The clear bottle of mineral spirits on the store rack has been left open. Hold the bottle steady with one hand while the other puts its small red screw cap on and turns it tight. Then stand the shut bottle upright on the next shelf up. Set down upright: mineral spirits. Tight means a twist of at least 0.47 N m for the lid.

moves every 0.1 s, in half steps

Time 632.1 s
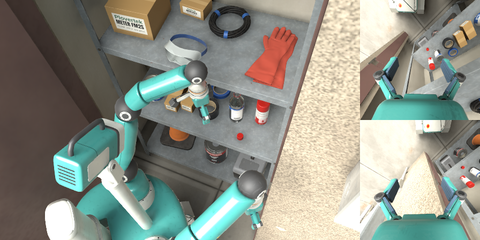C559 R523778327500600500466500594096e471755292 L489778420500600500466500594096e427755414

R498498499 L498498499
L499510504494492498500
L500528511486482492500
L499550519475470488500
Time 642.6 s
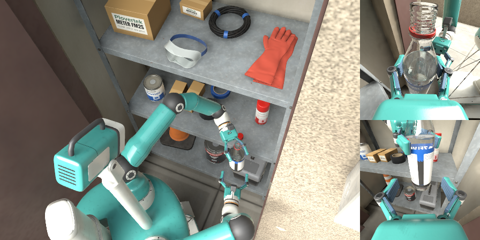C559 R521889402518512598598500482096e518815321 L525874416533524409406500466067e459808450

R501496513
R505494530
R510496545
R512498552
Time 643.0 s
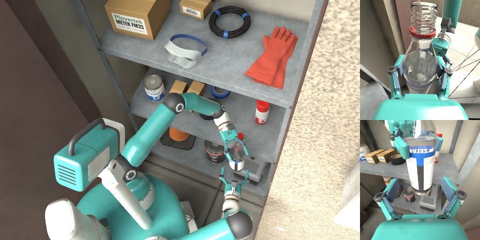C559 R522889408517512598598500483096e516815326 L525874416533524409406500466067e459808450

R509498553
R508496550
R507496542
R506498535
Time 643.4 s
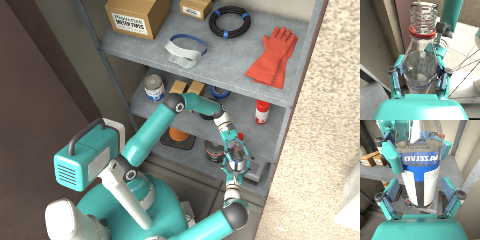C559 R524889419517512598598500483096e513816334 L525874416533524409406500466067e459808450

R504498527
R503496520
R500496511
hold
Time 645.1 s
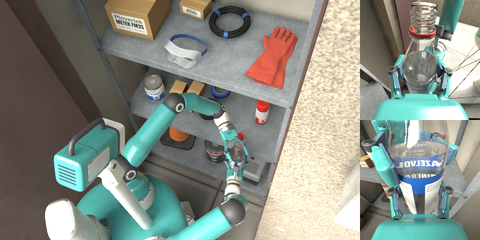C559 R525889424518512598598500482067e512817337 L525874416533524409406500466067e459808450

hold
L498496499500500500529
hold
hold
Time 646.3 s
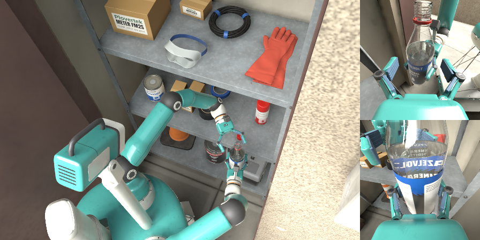C559 R525890424518512598598500482067e512817337 L521874429533525409406500466096e455811454

L496532582534490528500
L514544568546486537500
L526550553551486539500
L532550545551484539500
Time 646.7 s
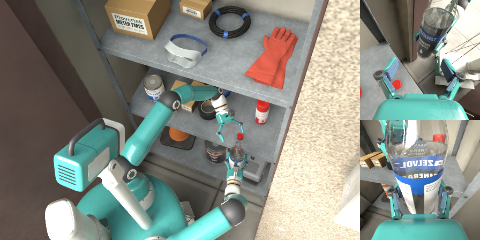C559 R525890424518512598598500482067e512817337 L523883445530558425411488456096e456810454

L533548543552482538500
L529546541553480536483
L525542540553480534500
L521534534553482529467
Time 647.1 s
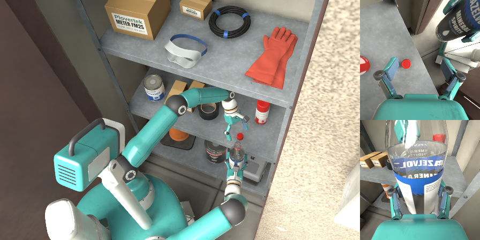C559 R525890424518512598598500482067e512817337 L529894455517588457423485438095e463810447

L519530529550482526500
L514524525543484521472
L509520521536488517500
L507514516529490514500
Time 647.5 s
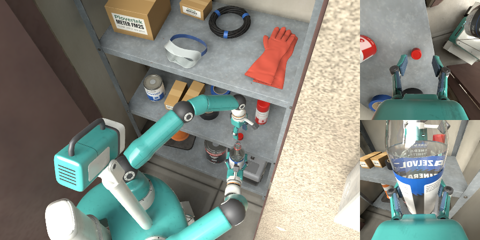C559 R525890424518512598598500482067e512817337 L532900461505599489432495426060e470812441

L505510509522492509500
L502504505515494506500
hold
hold
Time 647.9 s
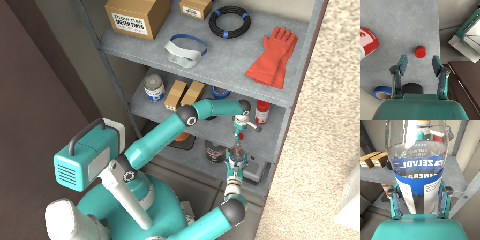C559 R525890424518512598598500482067e512817337 L533902462500600500436500423060e472814438

hold
hold
hold
hold
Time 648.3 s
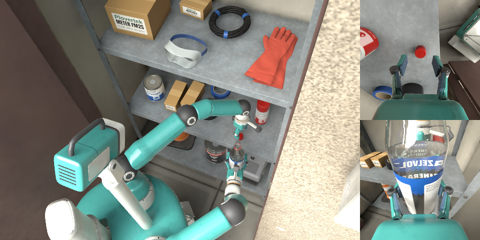C559 R525890424518512598598500482067e512817337 L533902462500600500436500423060e472814438

hold
hold
L497506501
L496516500
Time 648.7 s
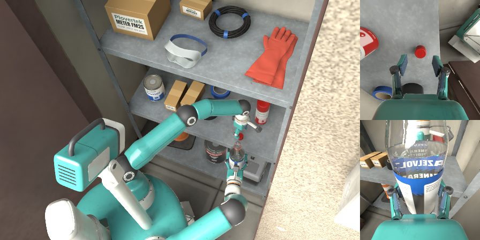C559 R525890424518512598598500482067e512817337 L533903462500600500436500423060e472815438

L496526499
L499530497
L498528499
L498522499
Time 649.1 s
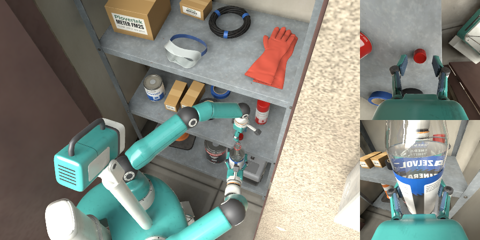C559 R525890424518512598598500482067e512817337 L533910462500600500436499423060e473819438

L498518499
L500512500
hold
L498500499
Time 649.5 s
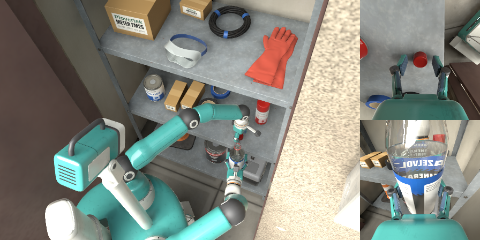C559 R525890424518512598598500482067e512817337 L533913462500600500436500423060e474822438

L498496499501500498460
L498496499501500498460
L498496499500500500460
L498496499500500500462
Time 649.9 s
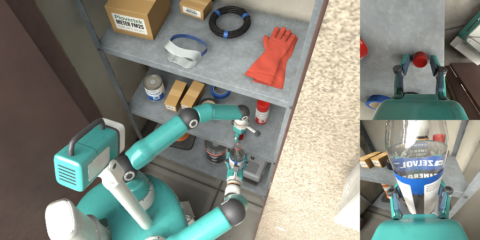C559 R525890424518512598598500482067e512817337 L533913462500600500436500423045e474821438

hold
hold
hold
hold
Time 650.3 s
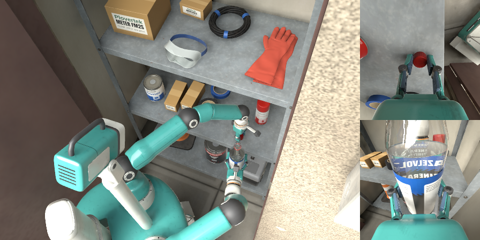C559 R525890424518512598598500482067e512817337 L533913462500600500436500423034e474821438

L498472499
L496444499
R498494499 L493418491503500499500
L488406480504500500500
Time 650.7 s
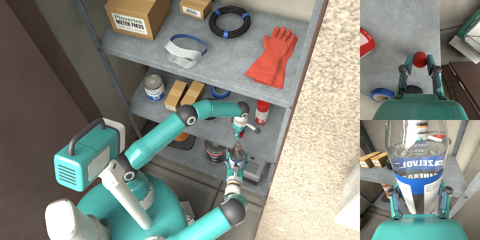C559 R525890424518512598598500482067e512817337 L532903462501600501436501423034e472812438

L481396471509502499500
L474394462512502498500
L470394456512500496500
L471396454512500496500
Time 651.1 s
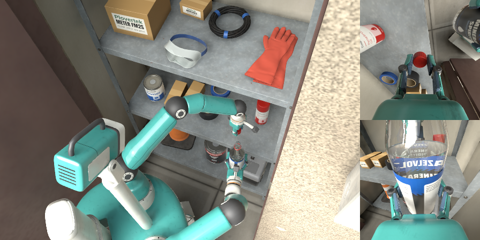C559 R525890424517512598598500482067e512817337 L528884455503600508435508424034e463789433

L472398452510502497500
L474398451507502498500
L479396451
L483394450499500502500
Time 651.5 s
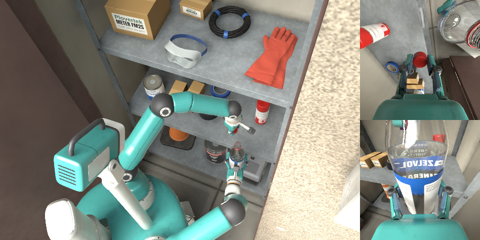C559 R525890424517512598598500482067e512817337 L522859443505599515435515426034e453773426

L490398449494500504500
L498404445490500505500
L506426436485500505500
L513452430483500504500
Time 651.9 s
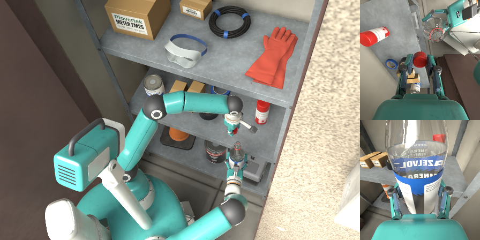C559 R525890424518512598598500482067e512817337 L521840433503599510435510425034e449767420

L515484435485500505500
L512506447490500505500
L506520468493500502500
L501522486
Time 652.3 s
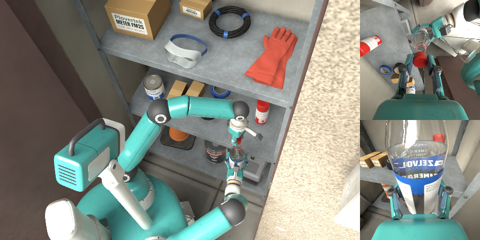C559 R525890424518512598598500482067e512817337 L524839420500600500434500425034e453769417

L499514497
hold
L498498499
hold
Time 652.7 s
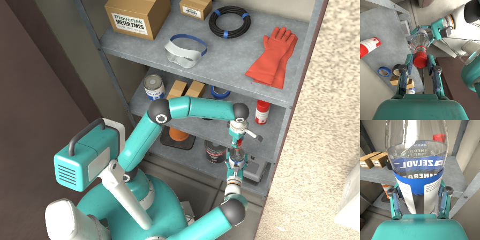C559 R525890424518512598598500482067e512817337 L524842419500600500434500425034e453769417

L498496499
hold
hold
L499504497
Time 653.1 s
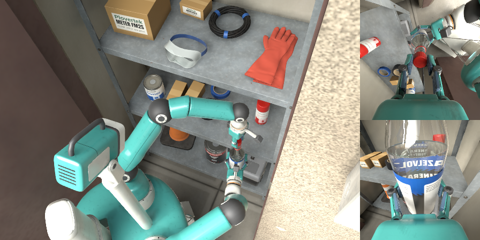C559 R525890424518512598598500482067e512817337 L524841419500600500434500425034e453769417

L499510497
L499510497
L498506499500498500500
L498502499500484500500
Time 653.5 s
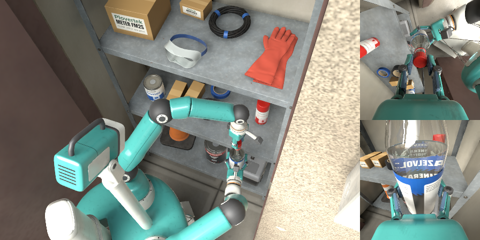C559 R525890424518512598598500482067e512817337 L524844419500600500435500424034e454769417

L498502499500470500500
L498502499500464500500
L496500499500462500500
L496500499500462500500
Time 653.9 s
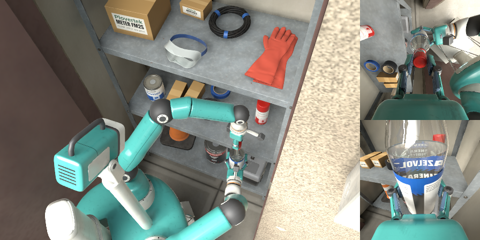C559 R525890424518512598598500482067e512817337 L524845419500600500456500410034e454770417

L498500499500466500500
L500498500500480500500
hold
L498496499501498498500
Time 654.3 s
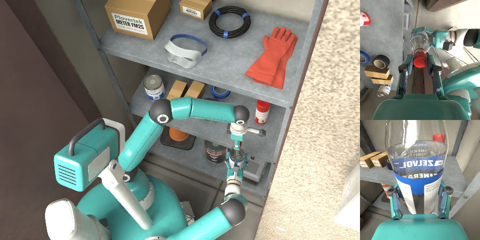C559 R525890424518512598598500482067e512817337 L525845419500600500472500404034e454770417

hold
L498496499500500500500
hold
hold
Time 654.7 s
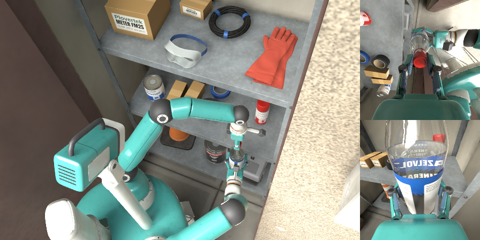C559 R525890424518512598598500482067e512817337 L525845419500600500472500404034e454770417

L496506499
L496514499
L498514499
L498508499
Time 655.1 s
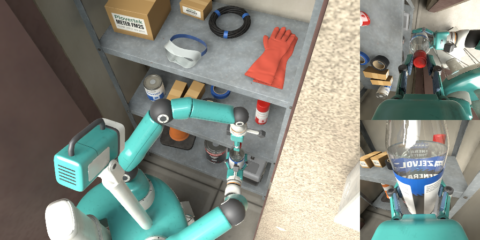C559 R525890424517512598598500483067e512817337 L524848419500600500472500404034e455770418

hold
hold
L498500499
hold
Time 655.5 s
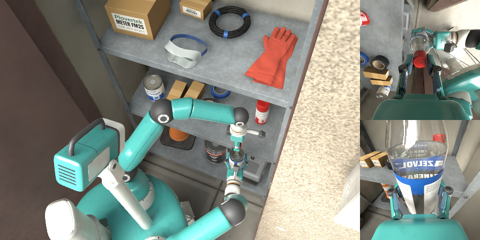C559 R525890424517512598598500482067e512817337 L524848419500600500472500404034e455770418

L498500499500506500500
L498500499500534500500
L498500499500566500500
L496500499500588500500
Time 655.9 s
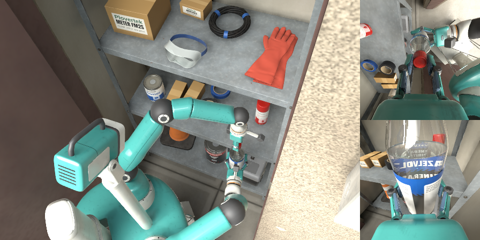C559 R525890424518512598598500482067e512817337 L524848419500600500449500414034e455770418

L497500497500602500500
L498500499500608500500
L498502499500610500500
L498502499500610500500
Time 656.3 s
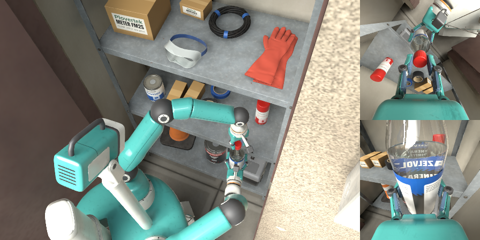C559 R525890424518512598598500482067e512817337 L524849419500600500403500475034e455771418

L496500499500610500500
L498500499500610500500
L498500499501610498500
L498502499500608500500
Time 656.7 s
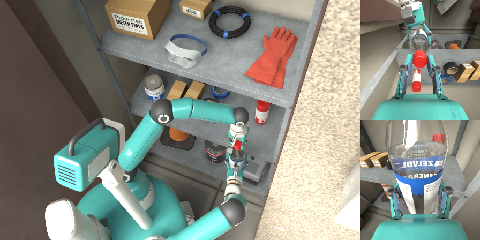C559 R525890424518512598598500482067e512817337 L524849419500600500416500554034e455770418

L498502499500608500500
L499502497501610498500
L499500497501610498500
L499500497500610500500
